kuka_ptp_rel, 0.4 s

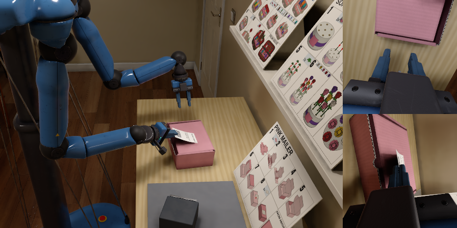R joints -24 -17 103 32 -24 -111, 466 7 129, 72 56 -41, 47 4 88, 0. L joints 5 14 98 16 -106 -87, 537 199 162, 12 -26 -96, -99 -7 -10, 38. Torso joints 793. Base. Camera 321 -1268 1049, 9 84 -54, 100 -10 1

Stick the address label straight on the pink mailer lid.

R: PTP_REL {A1 -1.17, A2 4.12, A3 -0.90, A4 -5.48, A5 -2.25, A6 6.13}
L: PTP_REL {A1 -7.24, A2 6.28, A3 -10.16, A4 -3.54, A5 0.68, A6 6.53}
L: GRIP(0.4)
